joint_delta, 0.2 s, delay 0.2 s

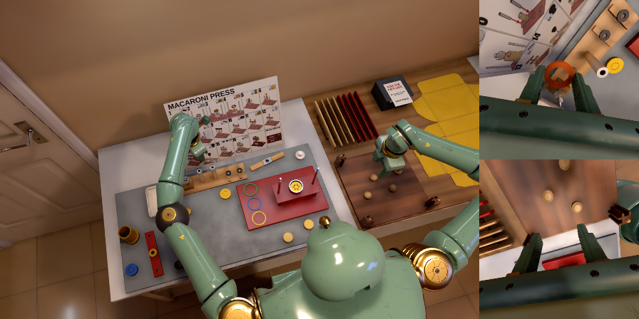R joints 122 71 -103 120 -118 114 -72, 425 -328 184, 0 0 -100, -99 11 0, 52. L joints 103 26 -89 50 127 -110 -8, 664 256 145, 2 -4 -100, -92 -40 0, 41. Torso joints 254. Base. Camera 75 193 1240, 43 -6 -90, -26 -96 -5

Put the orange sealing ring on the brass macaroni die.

L523452476592523525625493 B500500500
